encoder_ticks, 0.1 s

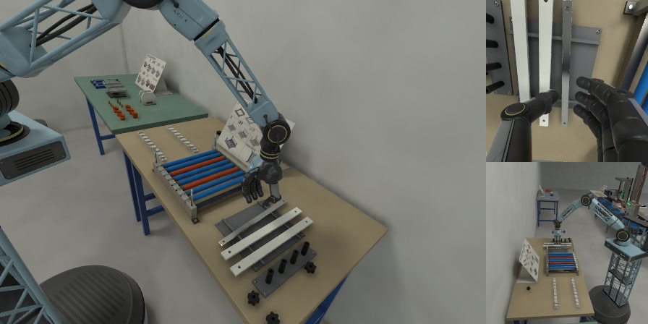R joints 52 52 -2 87 2 41 -127, 507 -608 967, -1 0 -100, 31 95 0, 29, tips 0 -27 176, 30 25 178, 0 25 178, -30 24 178. Torso joints 650. Base. Camera -107 -816 1519, 76 37 -53, 49 -87 10
2639,2640,2021,3037,2076,2519,600,29,0,-27,176,30,25,178,0,25,178,-30,24,178,650,0,0,2048

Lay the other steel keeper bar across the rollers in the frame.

2650,2666,2028,3035,2072,2491,585,29,0,-27,176,30,24,178,0,25,178,-30,24,178,650,0,0,2048
